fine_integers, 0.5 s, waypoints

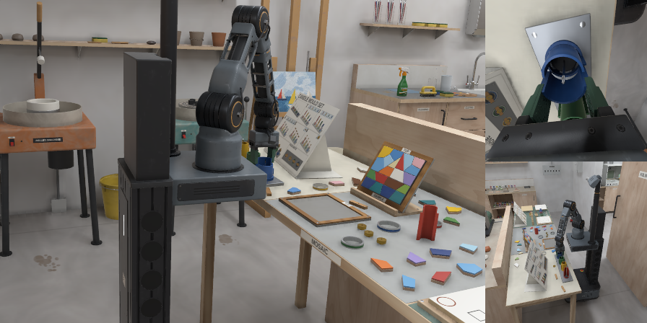R 310 237 928, -1 -1 -100, -100 -6 1, 55. Base. Camera -439 -1468 1426, 35 90 -27, 93 -35 5
30950,23651,92814,22834,-21416,-18,5542,0,0,0

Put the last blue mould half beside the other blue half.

30866,23109,92489,22537,-21818,68,4442,5,0,-4
